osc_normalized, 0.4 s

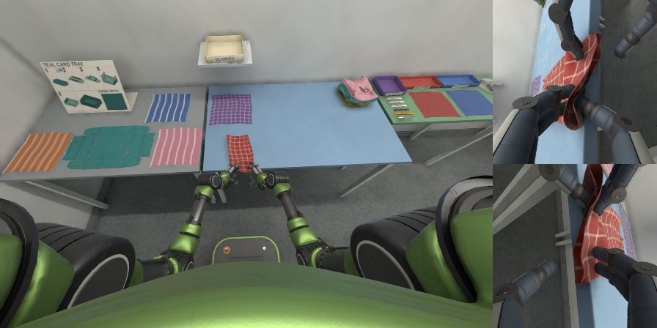R 522 -46 749, 72 51 -47, 55 -1 83, 44, tips 0 -30 145, 12 29 146, -12 32 147. L 532 33 779, 75 -53 -40, -47 1 -88, 0, tips 0 6 143, 12 -6 145, -12 -8 145. Base. Camera 97 -3 1634, 48 -2 -88, -4 -100 0

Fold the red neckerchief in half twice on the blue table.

[0.017, 0.001, 0.007, -0.004, -0.071, 0.000, 0.51, 0.000, 0.012, 0.011, 0.000, -0.017, 0.011, 0.000, -0.030, 0.005, 0.000, 0.000, 0.000, 0.000, 0.000, 0.000, 1.00, 0.000, 0.000, 0.000, 0.000, 0.000, 0.000, 0.000, 0.000, 0.000, 0.000, 0.000, 0.000]
